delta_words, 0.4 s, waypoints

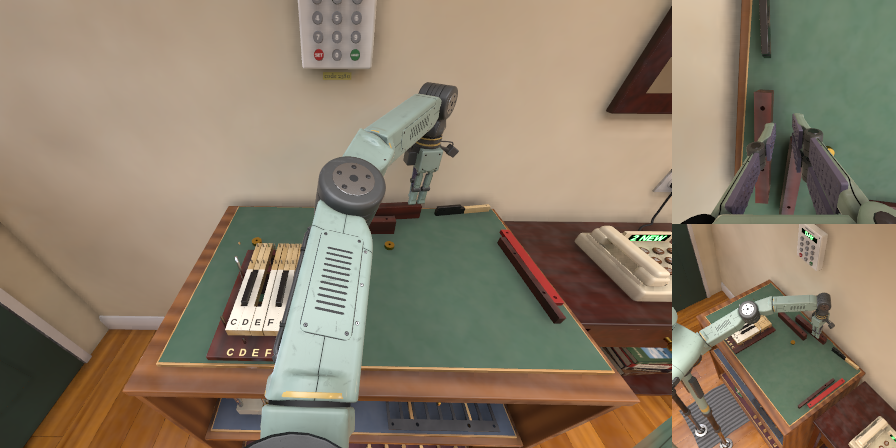R 222 401 614, 0 100 0, 14 0 -99, 20. Base. Camera 517, 0 64 77, 100 0 0

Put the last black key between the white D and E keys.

R right 0 tipaway 0 B495441500
